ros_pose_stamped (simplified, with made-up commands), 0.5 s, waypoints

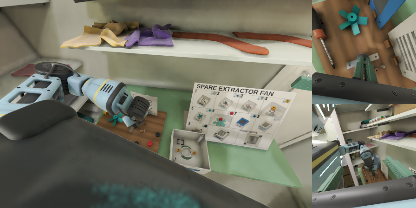R 295 -142 1306, 3 100 -7, 100 -2 5, 110. L 350 274 928, 17 38 -91, 91 -42 -1, 5. Base. Camera 114 32 1419, 61 27 -74, 41 -91 0
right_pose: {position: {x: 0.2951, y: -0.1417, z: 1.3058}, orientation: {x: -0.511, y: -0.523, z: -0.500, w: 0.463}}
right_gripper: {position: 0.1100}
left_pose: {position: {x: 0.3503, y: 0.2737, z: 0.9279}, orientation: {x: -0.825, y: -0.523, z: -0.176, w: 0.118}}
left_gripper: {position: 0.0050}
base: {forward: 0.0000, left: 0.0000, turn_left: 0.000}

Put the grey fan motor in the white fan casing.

right_pose: {position: {x: 0.2950, y: -0.1418, z: 1.3057}, orientation: {x: -0.512, y: -0.523, z: -0.500, w: 0.463}}
left_pose: {position: {x: 0.3583, y: 0.2412, z: 0.9843}, orientation: {x: -0.825, y: -0.524, z: -0.176, w: 0.119}}
left_gripper: {position: 0.0000}
base: {forward: -0.0003, left: 0.0000, turn_left: 0.000}
